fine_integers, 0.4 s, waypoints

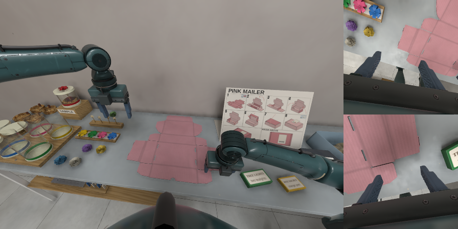R 337 -201 58, 12 -8 -99, -17 -98 6, 82. L 484 196 247, 4 1 -100, -5 -100 -2, 82. Base. Camera 115 -4 527, 79 -3 -61, -4 -100 0
33703,-20132,5783,30505,-2592,1964,8222,48409,19621,24671,-31251,793,-663,8222,0,0,0

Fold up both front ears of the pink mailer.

33693,-20024,4532,30546,-2436,2018,2422,44145,18015,14461,-31034,1643,-1449,2422,-16,-10,0
